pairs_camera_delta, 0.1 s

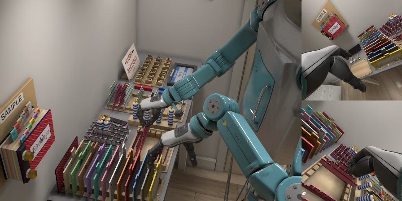R -17 85 1425, -18 77 61, -95 -29 8, 0, tips 15 40 124, 23 53 125, 6 53 125. L 62 169 1067, -3 82 57, 100 3 2, 96, tips 15 12 123, 21 -106 124, 4 -106 125. Base. Camera 1016, 3 -82 -57

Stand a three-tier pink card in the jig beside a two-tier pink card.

R: position x=+0 y=+1 z=+2 rotation rx=-0.4 ry=+0.2 rz=-0.2 grip=+1 thumb thumb_x=+0 thumb_y=+7 thumb_z=-2 index index_x=-1 index_y=-4 index_z=-1 middle middle_x=-1 middle_y=-3 middle_z=-1 | L: position x=+0 y=+0 z=+0
